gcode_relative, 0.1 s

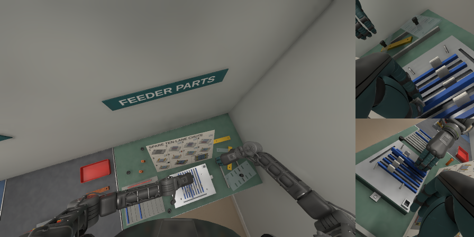R 251 -297 142, 0 0 -100, -38 93 0, 42, tips 15 19 124, 21 75 125, 4 76 125, -12 76 122. L 132 -64 69, -1 -7 -100, -31 95 -6, 0, tips 15 -41 123, 20 -56 125, 4 -57 125, -13 -52 122. Base. Head 0 69. Camera 216 0 992, 36 0 -93, 0 -100 0

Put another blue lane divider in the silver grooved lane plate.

T2 G91 G1 X-0.3 Y0.4 Z0.2 A0.0 B0.0 C0.0 S0.0
